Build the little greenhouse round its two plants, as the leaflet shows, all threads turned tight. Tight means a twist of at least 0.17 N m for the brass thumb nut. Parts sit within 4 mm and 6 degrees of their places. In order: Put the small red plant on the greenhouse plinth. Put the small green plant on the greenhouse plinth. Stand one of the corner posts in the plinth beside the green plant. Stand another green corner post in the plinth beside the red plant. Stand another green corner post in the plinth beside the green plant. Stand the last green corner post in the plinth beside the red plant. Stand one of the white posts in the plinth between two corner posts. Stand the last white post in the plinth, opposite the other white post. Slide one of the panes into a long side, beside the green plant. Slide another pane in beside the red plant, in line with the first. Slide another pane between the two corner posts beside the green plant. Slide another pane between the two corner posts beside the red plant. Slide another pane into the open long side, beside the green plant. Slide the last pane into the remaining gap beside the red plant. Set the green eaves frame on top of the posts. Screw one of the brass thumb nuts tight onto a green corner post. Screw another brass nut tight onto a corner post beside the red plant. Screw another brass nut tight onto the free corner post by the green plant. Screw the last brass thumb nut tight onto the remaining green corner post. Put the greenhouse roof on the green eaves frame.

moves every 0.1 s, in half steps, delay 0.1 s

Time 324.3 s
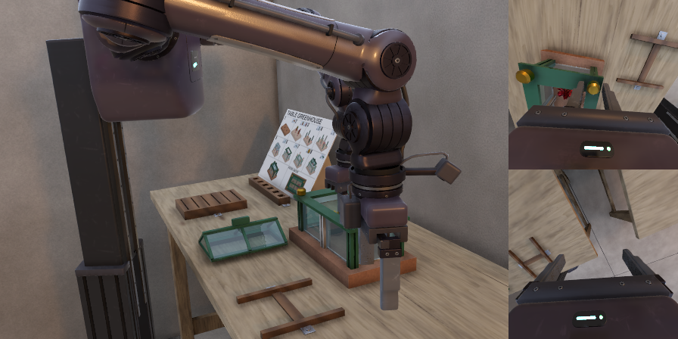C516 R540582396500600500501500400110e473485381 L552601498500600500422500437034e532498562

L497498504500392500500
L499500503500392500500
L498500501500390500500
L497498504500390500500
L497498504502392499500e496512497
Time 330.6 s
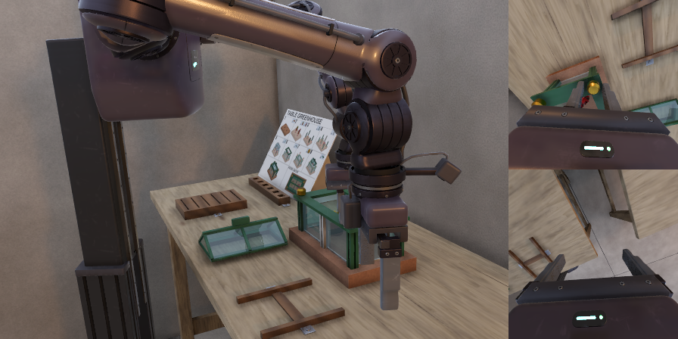C516 R540582396500600500501500400110e473484381 L552601498500600500401500486034e532494560

L496498502500394500500
L499498503500394500500
L499500503500392500500
L497500504502392499500
L496498502502394499500
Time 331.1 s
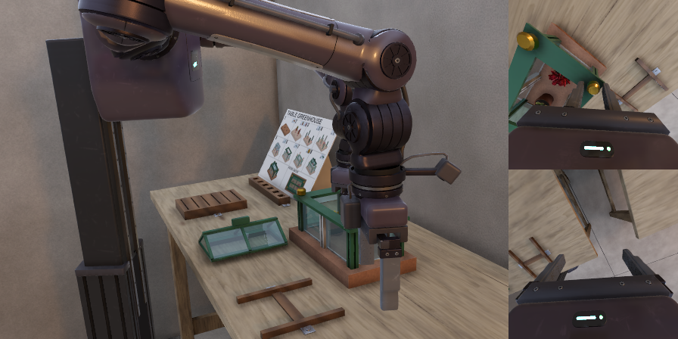C516 R540582396500600500501500400110e473484381 L552601498500600500461500408034e531503563

L496498502499394498500
L497498504499394498500e497514499
L497498504500394500500e499504494
L498498501500392500500e499502494
L498500501500392500500e499504494
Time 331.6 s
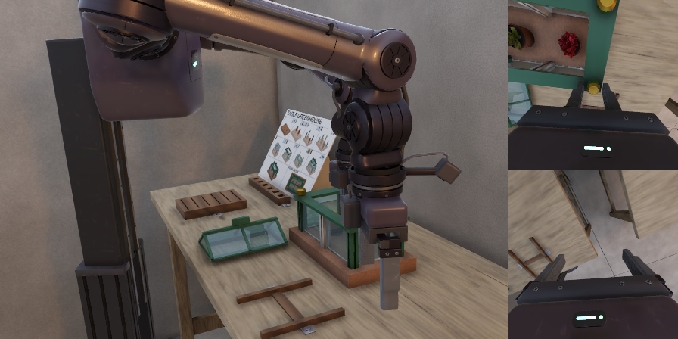C516 R540582396500600500501500400110e473484381 L552601498500600500550500414034e531507565

L499498503500394500500e501498493
L497498504500394500500e500498496
L496498502500392500500e499500494
L496498502500392500500e497508495
L498498501500394500500e498504496
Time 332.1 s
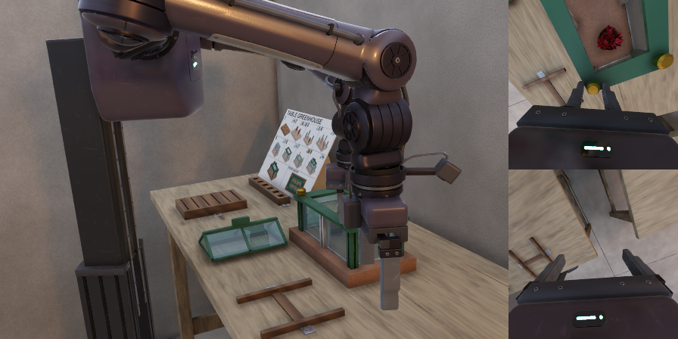C516 R540582396500600500501500400110e473484381 L552601498500600500600500499034e531507565

L497500504500394500500e501498493
L497500504500392500500e500500496
L497498504500392500500e500498496
L497498504500394500500
L498498501500402500486e496518495
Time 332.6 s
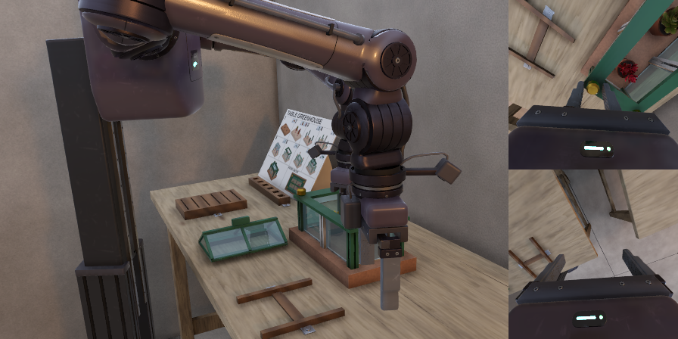C516 R540582396500600500501500400110e473484381 L552601498500600500543500590034e530508565

L497500504500438500500
hold
hold
L498498501500500500500
hold
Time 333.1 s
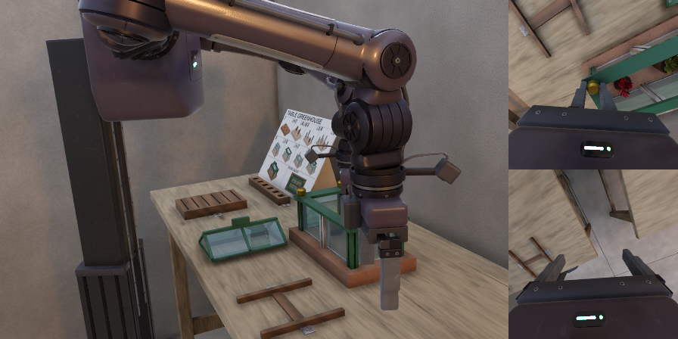C516 R540582396500600500501500400110e473484381 L552601498500600500517500599024e530510565

hold
hold
L496498502499546498500
L496498502499592498500e506474490
L498498501500606500500
L498498501500606500500
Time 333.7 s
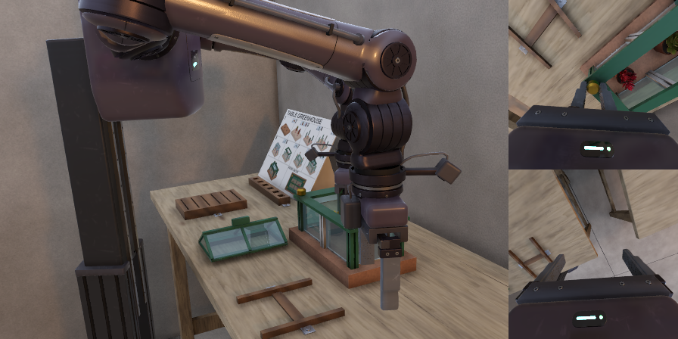C516 R540582396500600500501500400110e473484381 L552601498500600500550500587024e530507565

L497498504500606500500
L497498504500608500500e506468484
L497498504500608500500
L498498501500606500500
L498498501500606500500e501470479
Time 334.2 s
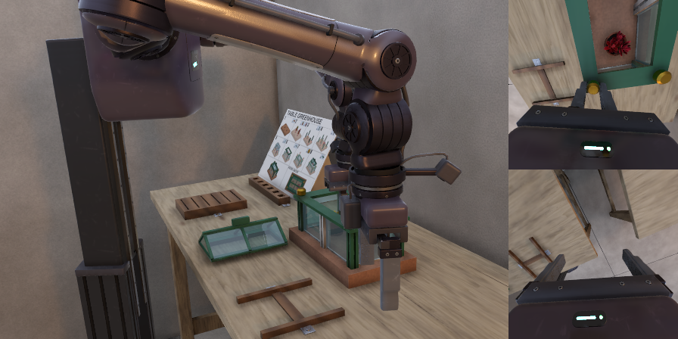C516 R540582396500600500501500400110e473484381 L552601498500600500600500492024e532498561

L499498503500608500500
L499498503499608498500e501464478
L499498503499606498500
L499498503500606500500
L499498503500606500500
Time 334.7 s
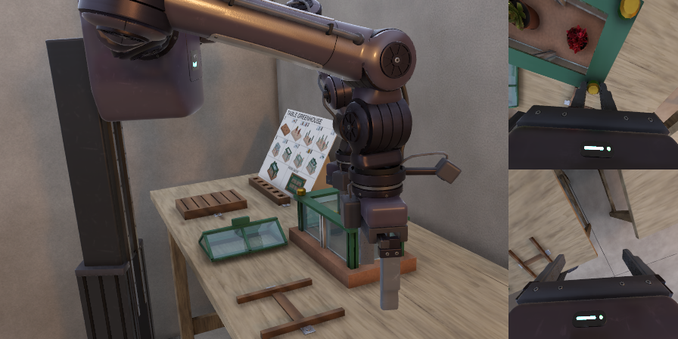C516 R540582396500600500501500400110e473484381 L552601498500600500553500415024e532490557

L499498503500606500500e499480483
L499498503500608500500e499498494
L498498501499608498500e501500497
L498498501499606498500e499498494
L498498501500606500500e499502494
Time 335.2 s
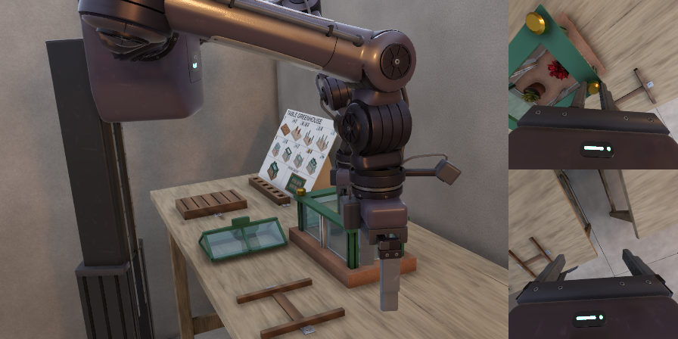C516 R540582396500600500501500400110e473484381 L552601498500600500455500411024e532485555

L496498502500608500500e500506500
L496498502500608500500e501502497
L496498502500606500500e500504496
L496498502500606500500e499502494
L497498504500608500500e498498492
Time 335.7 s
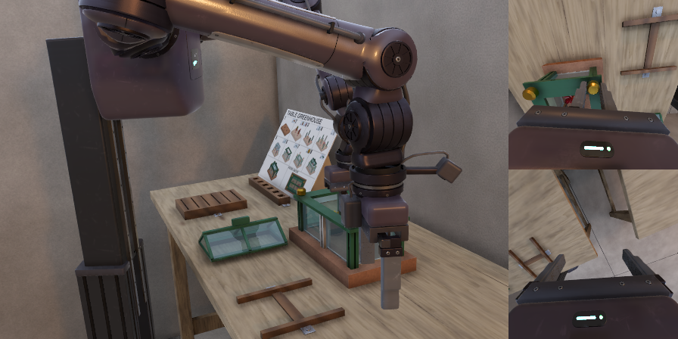C516 R540582396500600500501500400110e473484381 L552601498500600500400500503024e532485554

L499498503500608500500e499498494
L499498503500600500510
L497498504500562500500e498494492
hold
hold
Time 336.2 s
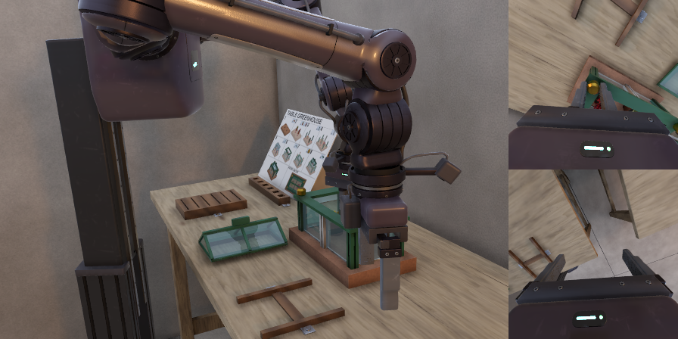C516 R540582396500600500501500400110e473485381 L552601498500600500432500573033e531484553

hold
hold
L498498501500454500500
L498498501500410500500
L497500504500396500500
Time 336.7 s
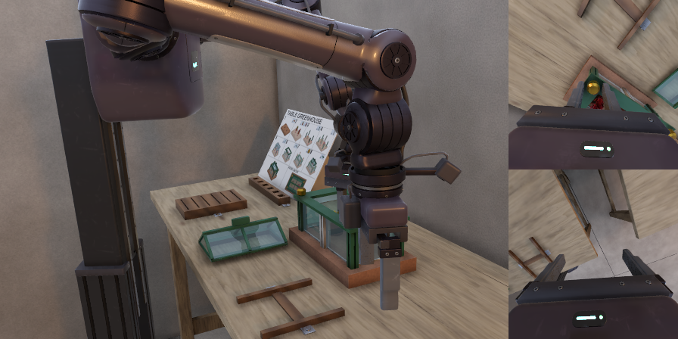C516 R540582396500600500501500400110e473485381 L552601498500600500411500546034e532487556

L497500504499392498500
L497500504499392498500
L499498503500394500500
L498498501500394500500
L496498502500394500500
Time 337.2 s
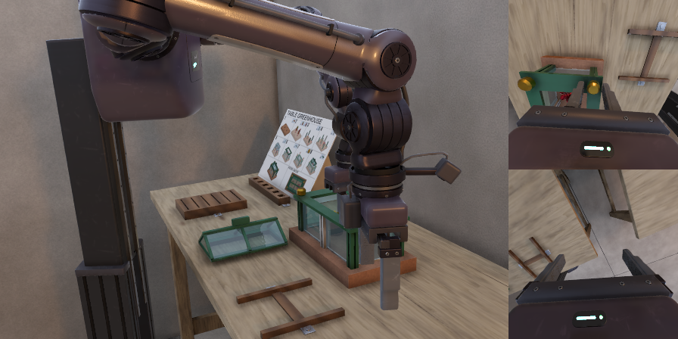C516 R540582396500600500501500400110e473485381 L552601498500600500415500447034e532497561

L496500502500394500500
L497500504500394500500
L497498504500392500500
L497498504500394500500
L497500504500394500500e495522498
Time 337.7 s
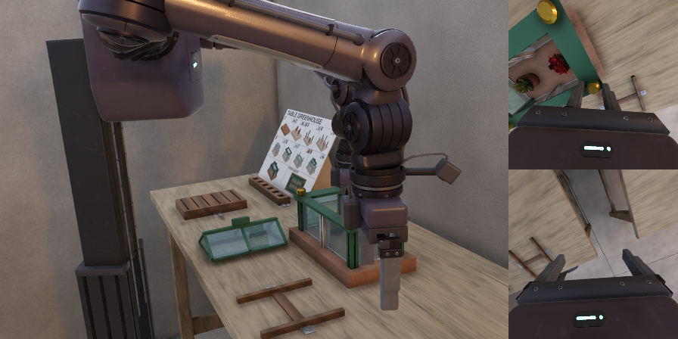C516 R540582396500600500501500400110e473485381 L552601498500600500501500400034e531506564

L498500501500392500500e497508495
L498498501500392500500e498508492
L496498502500394500500e500498496
L497498504500394500500
L499498503500394500500e499502494
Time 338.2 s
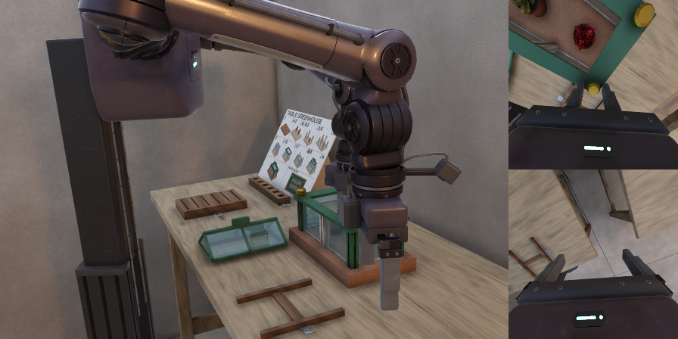C516 R540582396500600500501500400110e473484381 L552601498500600500586500449034e530508565

L497498504500392500500e500502491
L496498502500392500500e501498493
L496500502500394500500e501498493
L498498501500394500500e499502494
L498498501500394500500e499502494
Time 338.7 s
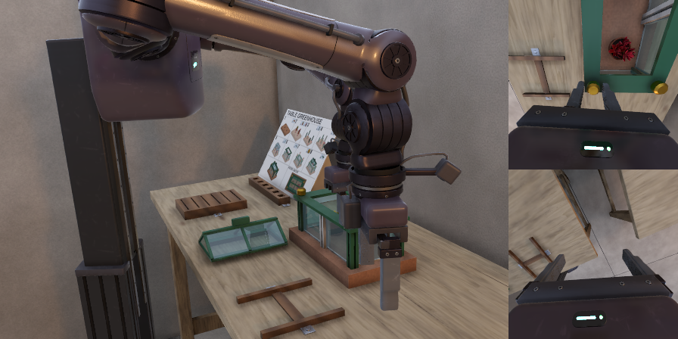C516 R540582396500600500501500400110e473485381 L552601498500600500588500548034e530508565

L497498504500394500500e498504496
L497498504500392500500
L497500504500400500486e496514497
L497500504500438500500
hold
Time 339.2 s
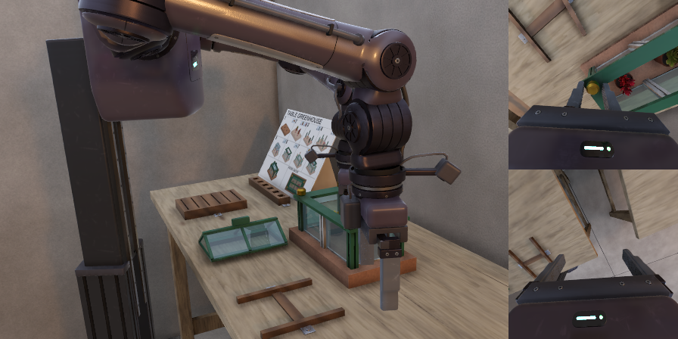C516 R540582396500600500501500400110e473485381 L552601498500600500519500598034e530510565

hold
hold
hold
hold
hold
L496498502500546500500
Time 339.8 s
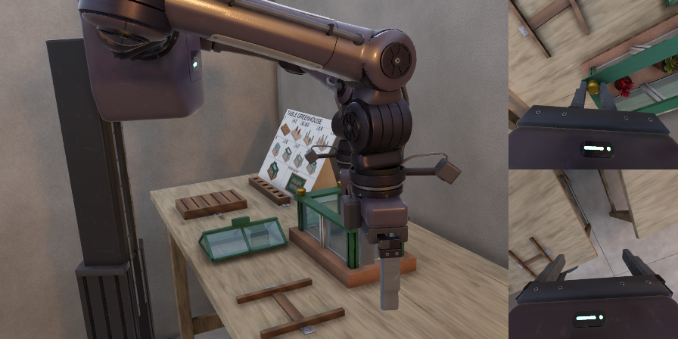C516 R540582396500600500501500400110e473485381 L552601498500600500518500598024e530510565

L496498502500592500500
L498498501500604500500e507470486
L498498501500606500500
L498498501500608500500
L499498503500608500500e505468482
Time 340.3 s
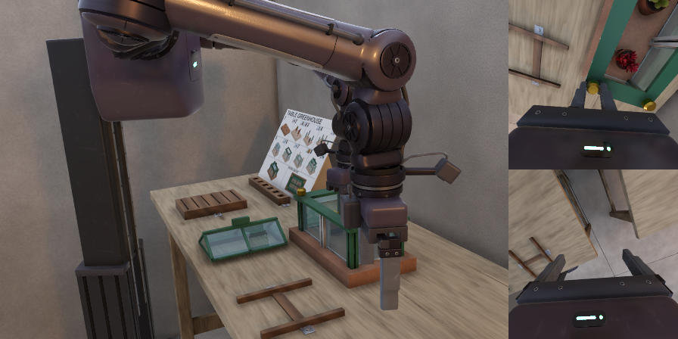C516 R540582396500600500501500400110e473484381 L552601498499600500591500542024e531503563

L497498504500606500500
L497498504499606498500
L499498503499608498500e502466481
L499498503500608500500
L498498501500606500500
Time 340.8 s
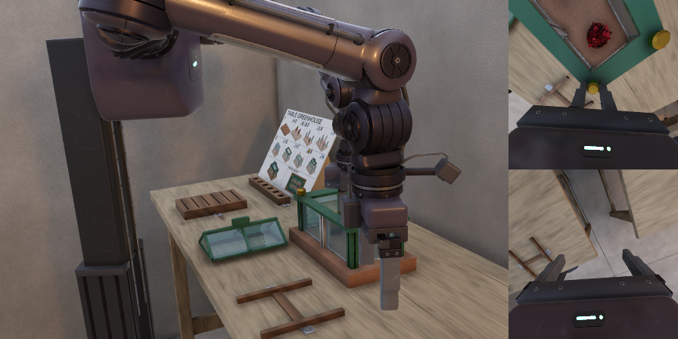C516 R540582396500600500501500400110e473484381 L552601498499600500582501443024e532493559

L498498501500606500500
L498498501500606500500e498466472
L499498503499606498500
L499498503499608498500e497482484
L499498503500608500500e499500494
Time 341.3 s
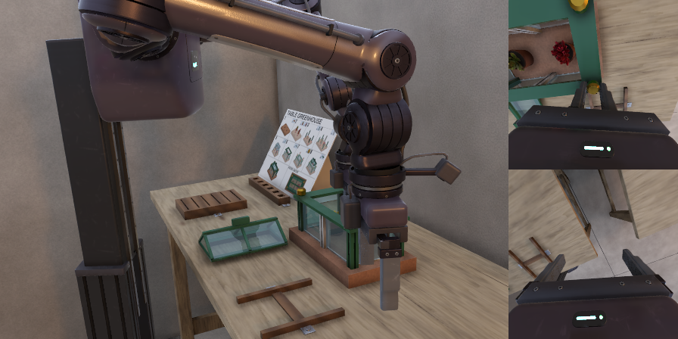C516 R540582396500600500501500400110e473485381 L552601498500600501493501400024e532485554

L499498503500606500500e502504499
L498498501500606500500e500504496
L498498501500608500500e499500494
L496498502500608500500e499498494
L496498502500606500500e501502497
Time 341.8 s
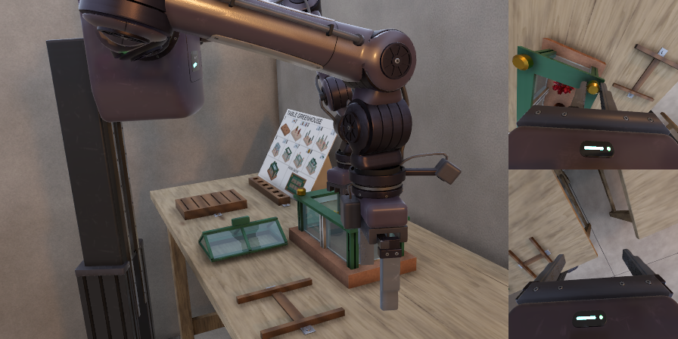C516 R540582396500600500501500400110e473485381 L552601498500600500411500454024e532485554

L496498502500606500500e502504499
L499498503498608501500e499504498
L499498503498608501500e499500494
Re510498502 L496498502499608498500e498500496
L496498502499600498510
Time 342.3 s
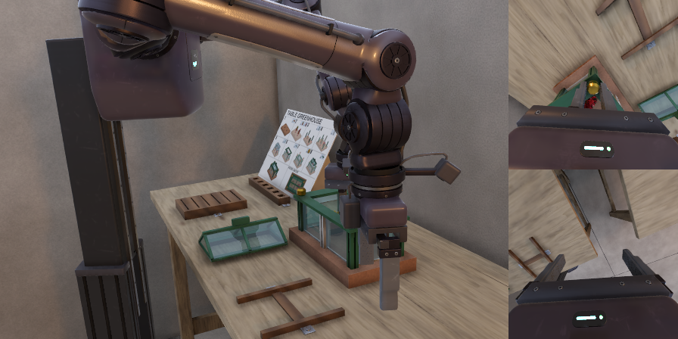C516 R540582396500600500501500400110e473484381 L552602498500600500415500553024e532485554

L497498504500560500500
L497498504500520500500
hold
hold
hold
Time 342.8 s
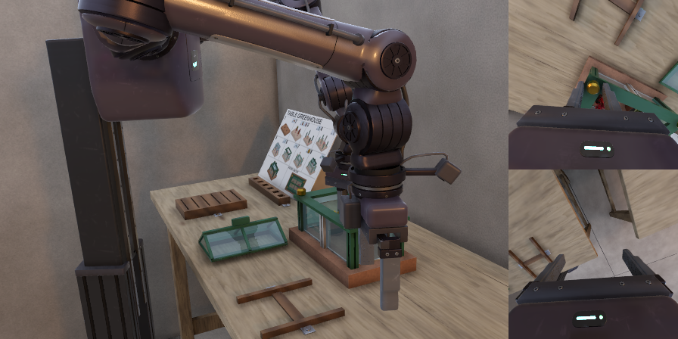C516 R540582396500600500501500400110e473485381 L552601498500600500432500574034e531483553

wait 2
L498498501500454500500
L498498501500408500500
L497500504500394500500
L497500504500394500500
L497498504501394502500
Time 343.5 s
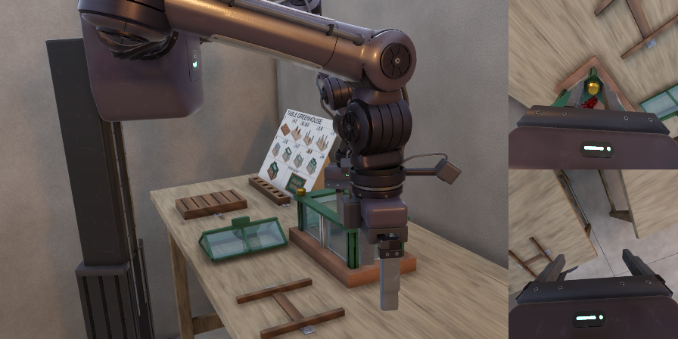C516 R540582396500600500501500400110e473485381 L552602498500600500401500517034e532490558

L497498504501394502500
L498500501500394500500
L498500501500394500500
L497498504502394499500
L497498504502392499500
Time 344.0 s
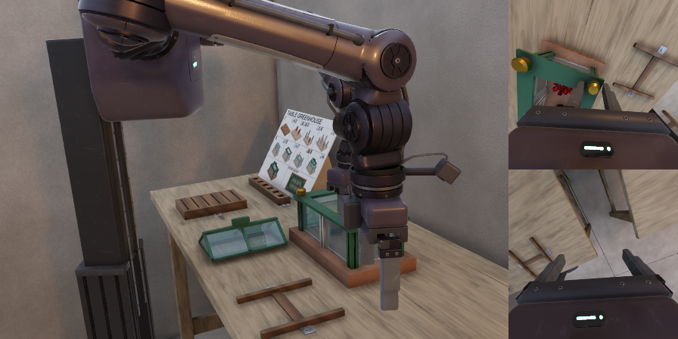C516 R540582396500600500501500400110e473485381 L552602498499600500434499424034e532500562

L497498504500392500500
L496498502500394500500
L498500501499394498500
L499500503499394498500e496520500
L497498504500394500500e499506494
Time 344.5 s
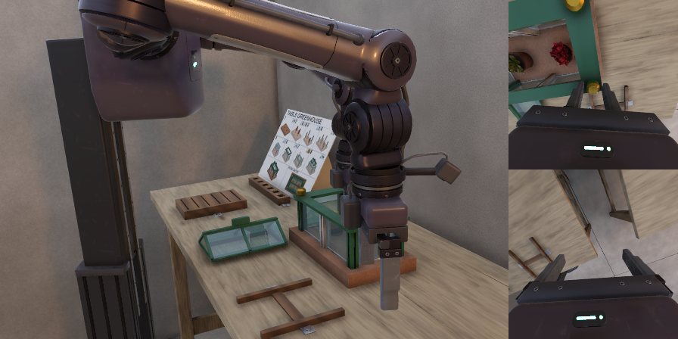C516 R540582396500600500501500400110e473485381 L552601498500600500521500402034e531507565

L498498501500392500500e500498491
L496498502500392500500e500502491
L497498504500394500500e500500496
L497500504500394500500e499504494
L499498503500392500500e500500491
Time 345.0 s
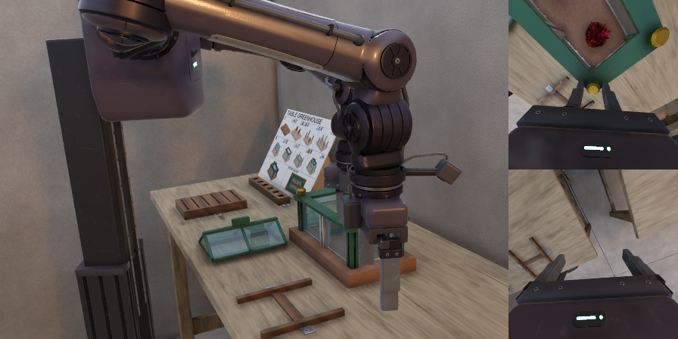C516 R540582396500600500501500400110e473485381 L552602498500600500595500468034e530508565

L496498502500392500500e500500491
L496498502500394500500e499500494
L496498502500394500500e500498491
L497500504500394500500e499502494
L499500503500392500500e497508495
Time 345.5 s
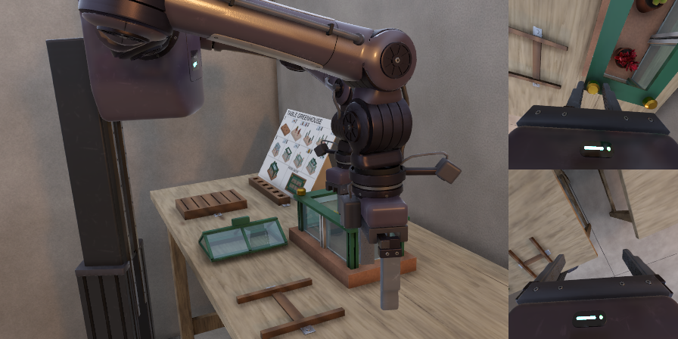C516 R540582396500600500501500400110e473485381 L552601498500600500569499572034e530508564

L499498503500400500465e498502496
L496498502500438500500
hold
hold
hold
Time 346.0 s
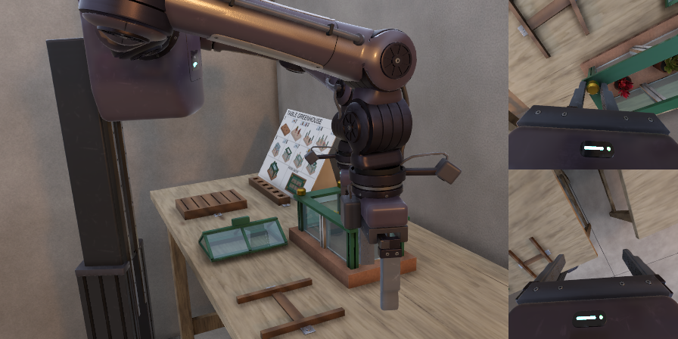C516 R540582396500600500501500400110e473484381 L552602498500600501518499598024e530509564

hold
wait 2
L499498503497546499500
L499498503497594499500e507474492
L498498501500610500500
L498498501500610500500
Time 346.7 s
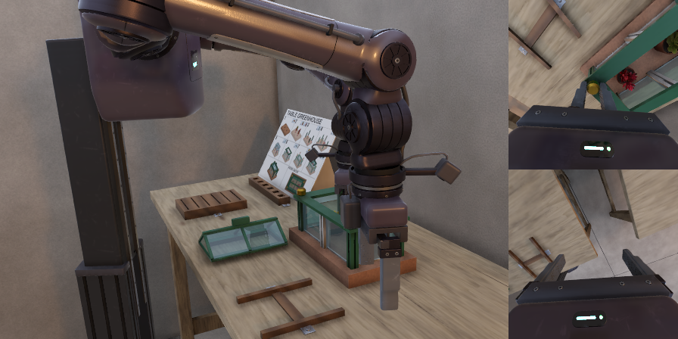C516 R540582396500600500501500400110e473485381 L552602498500600500560500580024e531504564

L498498501500610500500e504468485
L498498501499610498500
L496498502499610498500
L496498502499610498500e503468483
L499498503500610500500
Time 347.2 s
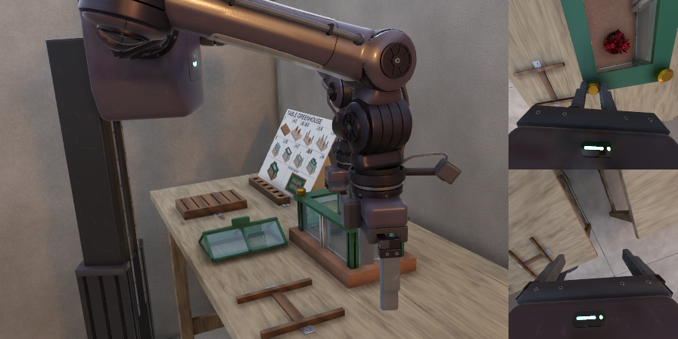C516 R540582396500600500501500400110e473485381 L552602498500600500599500487024e532496561

L499498503500610500500
L499498503499610498500e501464475
L498498501499610498500
L499498503499610498500
L496498502499610498500e499486487
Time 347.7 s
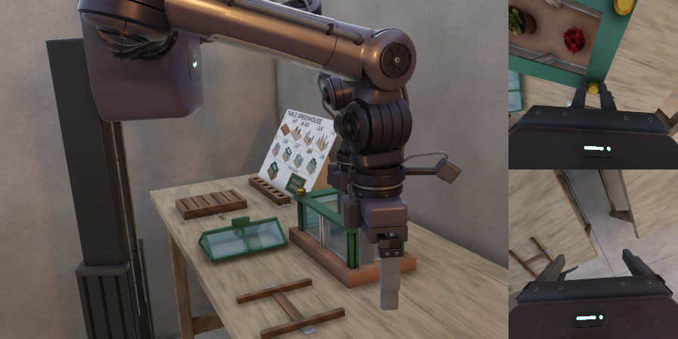C516 R540582396500600500501500400110e473485381 L552602498499600500547500412024e532488556

L496498502499608498500e501498497
L498498501500610500500e500506496
L499498503500610500500e500504496
L499498503498610501500e501502497
L499498503500610500500e501504497
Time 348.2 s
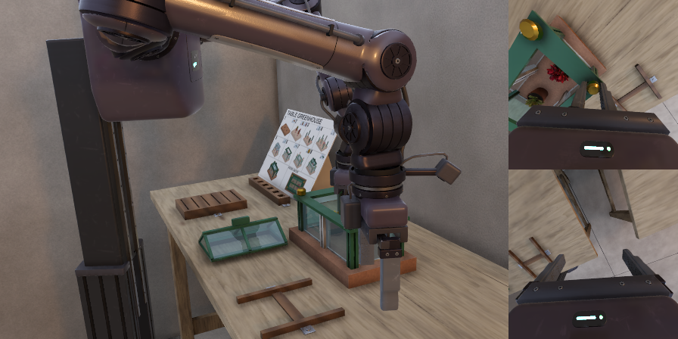C516 R540582396500600500501500400110e473485381 L552602498500600500446500416024e532486554

L499498503499610498500e499506498
L498498501500612500500e499502494
L497498504500604500510e500500496
L497498504500564500504
L497498504500524500500
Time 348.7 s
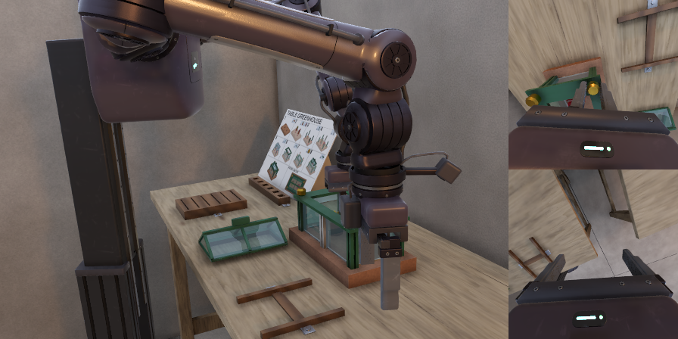C516 R540582396500600500501500400110e473484381 L552602498500600500400500508024e532486554

L499498503
hold
hold
L496498502500500500471
hold
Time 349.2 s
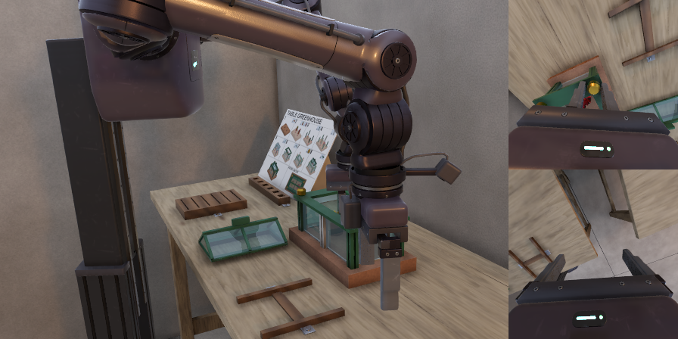C516 R540582396500600500501500400110e473485381 L552602498500600501401500513024e532485554

hold
hold
L499498503500506500500
L499498503500538500500e501512502
L499498503500574500500
L499498503498590501500e501498497
